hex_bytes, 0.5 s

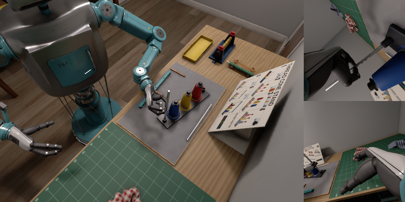R -361 651 269, 75 50 42, 49 0 -87, 96, tips 15 -12 123, 21 106 124, 4 106 125. L 81 707 421, 91 7 -41, 41 0 91, 0, tips 18 -37 105, 19 -55 108, 7 -45 62. Base. Camera 860, 1 84 55, 100 -1 0

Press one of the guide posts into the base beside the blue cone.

800800800800800800000800800800800800800800800800800800800800800800ED97F487F81B7F177581D800800800800800800
